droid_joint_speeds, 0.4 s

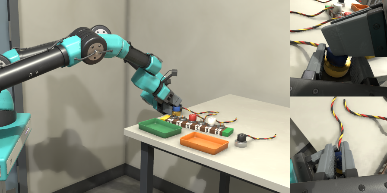R joints -35 79 49 97 -33 84, 775 289 64, 82 12 -56, 13 -99 -1, 13. L joints 23 63 63 77 70 46, 767 294 25, 49 -87 -9, -87 -49 -1, 44. Camera 486 -1563 609, 8 96 -27, 100 -7 2

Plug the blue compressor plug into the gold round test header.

[-0.01, -0.07, 0.03, 0.07, -0.02, -0.07, 0.86, 0.00, 0.00, 0.01, 0.00, 0.00, 0.00, 0.64]
